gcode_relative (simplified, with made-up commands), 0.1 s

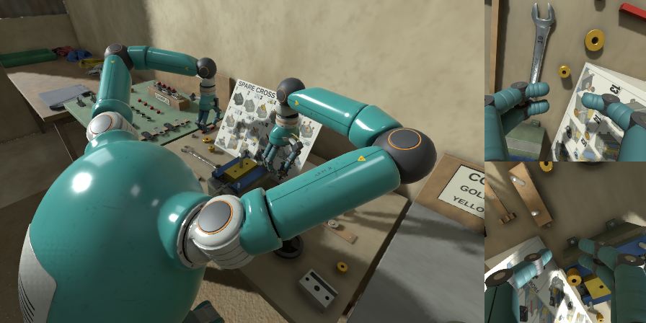R 417 -119 986, -1 -1 -100, -92 39 1, 34, tips 0 -26 146, 12 25 146, -12 25 146. L 451 254 958, 0 0 -100, 97 26 0, 36, tips 0 28 130, 12 -26 131, -12 -26 130. Base. Camera -96 -437 1453, 58 54 -61, 69 -72 2

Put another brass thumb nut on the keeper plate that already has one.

T1 G91 G1 X-2.3 Y-11.0 Z-6.9 A0.3 B0.0 C10.6 S34.4
